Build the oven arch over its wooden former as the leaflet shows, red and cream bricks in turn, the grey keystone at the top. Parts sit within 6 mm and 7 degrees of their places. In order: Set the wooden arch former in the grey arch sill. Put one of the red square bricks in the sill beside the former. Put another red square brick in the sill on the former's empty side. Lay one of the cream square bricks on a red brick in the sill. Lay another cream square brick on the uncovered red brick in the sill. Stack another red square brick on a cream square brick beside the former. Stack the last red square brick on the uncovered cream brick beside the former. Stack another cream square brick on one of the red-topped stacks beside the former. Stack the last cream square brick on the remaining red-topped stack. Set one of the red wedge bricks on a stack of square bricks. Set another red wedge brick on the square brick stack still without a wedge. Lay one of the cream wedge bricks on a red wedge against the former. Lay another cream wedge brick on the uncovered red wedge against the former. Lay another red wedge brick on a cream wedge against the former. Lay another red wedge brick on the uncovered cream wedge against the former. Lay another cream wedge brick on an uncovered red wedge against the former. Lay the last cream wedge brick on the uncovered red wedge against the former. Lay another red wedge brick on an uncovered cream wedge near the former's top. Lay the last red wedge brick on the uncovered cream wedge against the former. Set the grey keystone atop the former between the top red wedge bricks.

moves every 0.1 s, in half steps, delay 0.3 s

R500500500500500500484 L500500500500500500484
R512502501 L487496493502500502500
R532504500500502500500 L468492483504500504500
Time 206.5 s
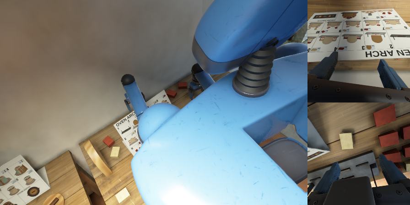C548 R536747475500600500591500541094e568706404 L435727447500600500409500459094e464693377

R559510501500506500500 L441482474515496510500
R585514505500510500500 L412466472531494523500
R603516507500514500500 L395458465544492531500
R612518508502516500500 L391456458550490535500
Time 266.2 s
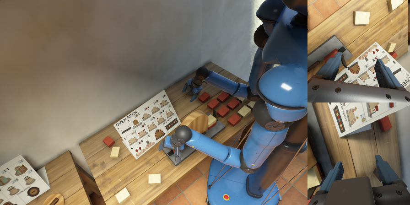C548 R515739472461591514451467581078e608716441 L478737371460591514410458513079e571716339

R502498500
hold
hold
hold
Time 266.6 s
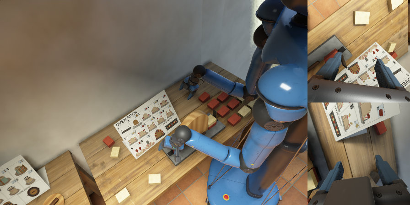C548 R513737473461591514451467581078e606716441 L478737371460591514410458513079e571716339

B502504500
B509514499
B518527497
B524535496
B524534496
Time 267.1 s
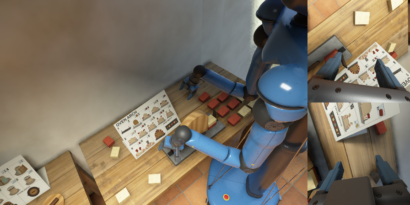C548 R513737473460591514451467581078e604716439 L478736371460591514410458513079e568716337

B518526498
B509513499
hold
hold
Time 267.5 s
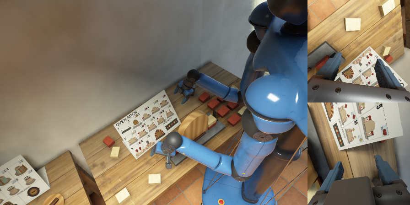C548 R499737462461591515452466581078e591716429 L462737361461591515410459514079e554716328

hold
hold
hold
hold
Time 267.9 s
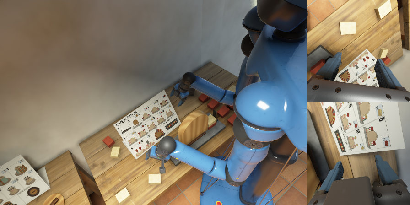C548 R499737463460591514452467581078e590716429 L463736361460591515410458514079e554716328

hold
hold
hold
L498516500498506500500 B500500500
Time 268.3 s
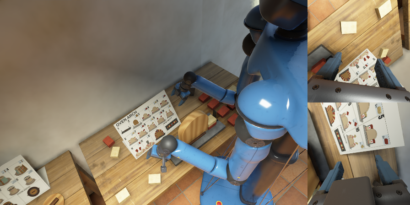C548 R497737461461591515452466581078e590716429 L461737360461591515410459514079e554716327

L485544494496514496500
L472566487489532491500
L468574485483552488500
L475568489479562488500
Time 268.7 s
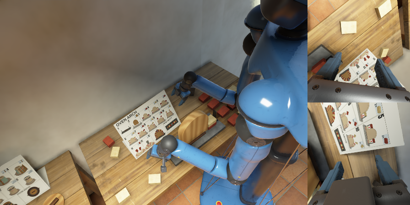C548 R499737462460591514452467581078e590716429 L461739361461591515411459517079e553716328

L483556492479566490500
L487550491479566490500
L487548489479566488500
L487552489481568488500
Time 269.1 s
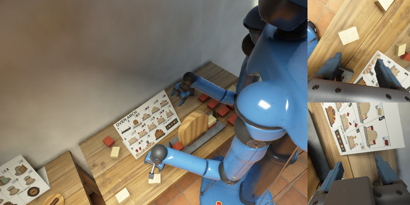C548 R497737461461591514452466581078e590716429 L455755357476596515422471556079e544716330

L485558488481566488500
L487562487483560490500
L489560489487552491500
L493550493491536493500
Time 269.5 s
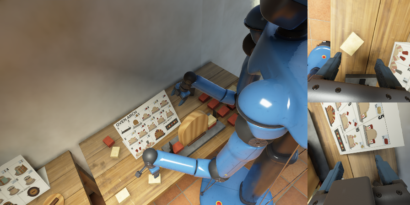C548 R498737462461591514452466581078e590716429 L452767355491599509459488590079e533714332

L498536496494522497500
L500518498
hold
L500498500500500500500
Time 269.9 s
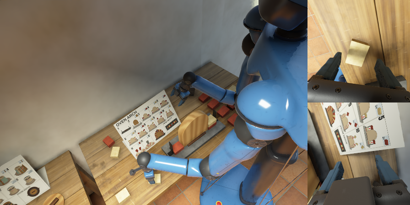C548 R498737462461591514452467581078e590716429 L450779353500600501491499600079e527712334

hold
L498502500
L498516500500504500500
L498530500500508500500
L500542500498508500500
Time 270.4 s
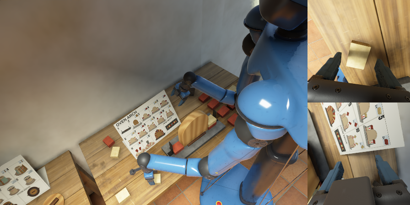C548 R498737462461591514452466581078e590716429 L450780353500600500494500600079e527712334

L500546498498506500500
L500540500
L500528500500500500464
L500516500
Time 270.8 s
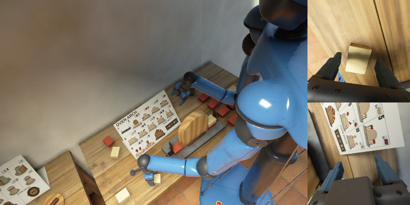C548 R498737462461591514452467581078e590716429 L449788353500600500499500600079e524711335

L500508500
hold
hold
hold
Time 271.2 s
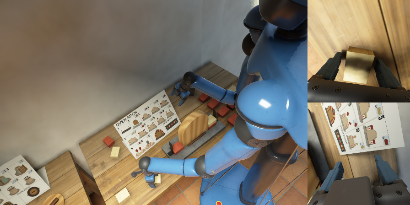C548 R498737462461591514452467581078e590716429 L449794353500600499500501600079e523710335

hold
hold
hold
L500476500
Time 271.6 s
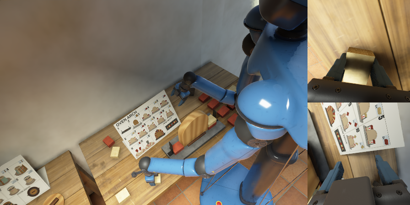C548 R498737462461591514452467581078e590716429 L449794353500600500500500600055e523710335

L502454502
L507442509502498500500
L516436520504496498500
L531426539508490495500
L544416555511482493500
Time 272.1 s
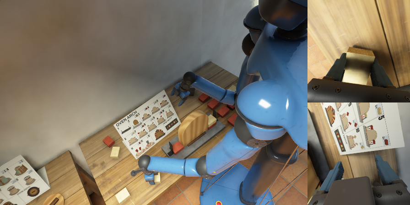C548 R498737462461591514452467581078e590716429 L450786354500600500499500600055e526711335

L551408563511476491500
L554406564511472489500
L560412568509464489500
L565424573503458492500
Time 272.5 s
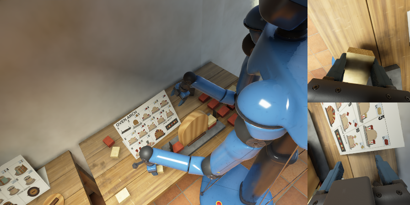C548 R498737462461591514452467581078e590716429 L458768365504600507487493599055e532713335

L571446579494458497500
L578468582488462501500
L575484578486472504500
L566494569489482505500
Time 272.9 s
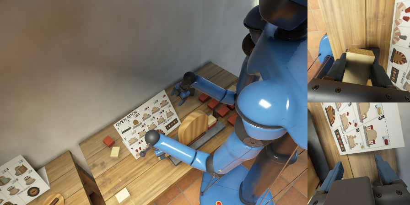C548 R498737462461591514452466581078e590716429 L472752381505599510458493591055e536714337

L548500551492490503500
L530502533494494503500
L514500515
hold
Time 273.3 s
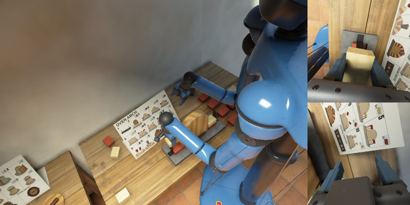C548 R498737462461591514452467581078e590716429 L486750396501600501445499583055e540714341

L500498500
hold
L502500502
L504504504
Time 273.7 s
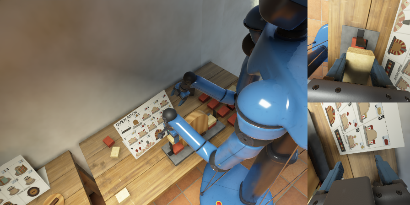C548 R498737462461591514452467581078e590716429 L487751397500600500444500583055e540714341

L506510503
L504514502
L502516500
L500516500
L502520500500500500500
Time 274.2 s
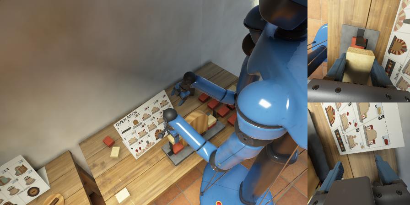C548 R498737462461591514452467581078e590716429 L488752398500600500444500583055e541714341

L502532500
L502544500
L500554500
L500560500
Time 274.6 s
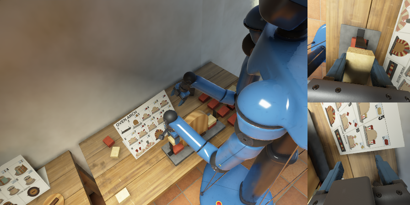C548 R498737462461591514452467581078e590716429 L488757398500600500444500583055e542714340

L500558500
L500550500
L500538500
L500526500
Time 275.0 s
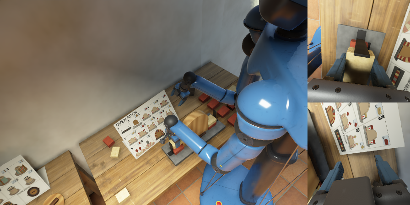C548 R498737462461591514452467581078e590716429 L488770398500600500444500583055e542715339

L500512500
L500504500500500500523
hold
L500502500
